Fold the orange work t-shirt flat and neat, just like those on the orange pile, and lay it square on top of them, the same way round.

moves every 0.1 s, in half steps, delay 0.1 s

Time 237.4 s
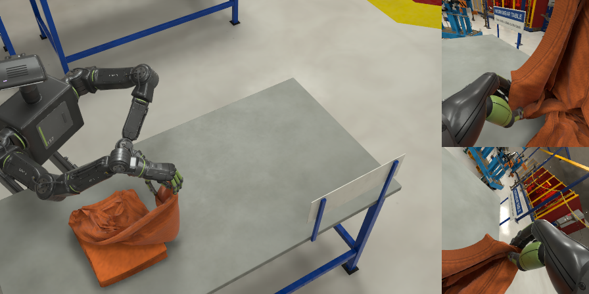C550 R459849495532593484593472523002t516538624i522555626m504555625r488548622l472550609e355845494 L439898525515574435401506484019t516468623i521435624m504431625r488436621l472434609e422833619

Lt499504502i500498501m500500501
Lt499507502i500500501m500503501
L498496500t500503501i500500501m500501500r500503500l500503500
Lt500502501i500501500m500501500r500501500l500501500
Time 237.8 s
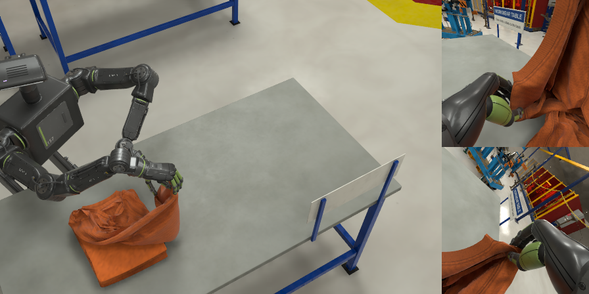C550 R459849495532593484593472523002t516538624i522555626m504555625r488548622l472550609e355845494 L439898525515574435401506484017t515468624i521436625m504435625r488437622l472435609e422833619

Lm500502500r500501500l500502500
Lt500498501i500505500m500504500r500504500l500504500
Lt500496500i500504500m500505500r500504500
Li500504500m500505500
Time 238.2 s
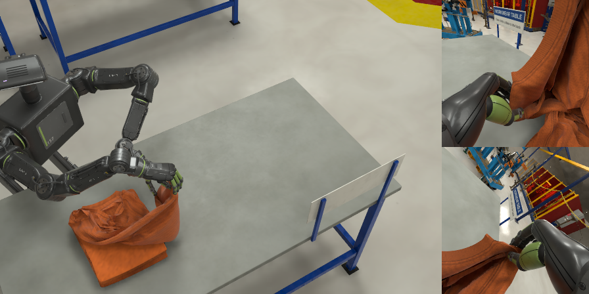C550 R459849495532593484593472523002t516538624i522555626m504555625r488548622l472550609e355845494 L439898525515574435401506484012t515466625i521440625m504438625r487440622l472439609e422833619

Lt500496499m500501500r500504500l500504500
Lt500499500m500501500r500502500l500502500
Lt500495498i500503499m500501499r500504500l501504500
Lt501487495i500507497m500504498
